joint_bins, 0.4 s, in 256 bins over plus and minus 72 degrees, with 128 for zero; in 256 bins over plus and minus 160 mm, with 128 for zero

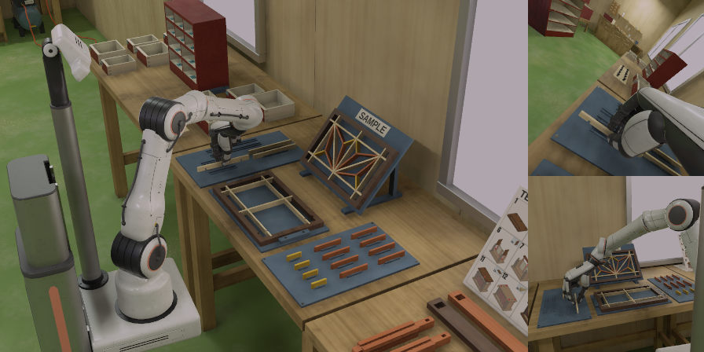R joints -37 19 97 34 59 -103, 452 482 45, -1 11 -99, -10 99 11, 0, tips 21 55 176, 34 77 178, 7 76 178, -14 59 81, -31 58 73. Torso joints 329. Base. Camera -160 -1535 1233, 30 80 -51, 93 -36 -2

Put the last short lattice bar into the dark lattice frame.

144 116 138 123 141 114 0 128 128 128 128 128 128 128 128 128 127 130 127 128 128 128 128 128 128 128
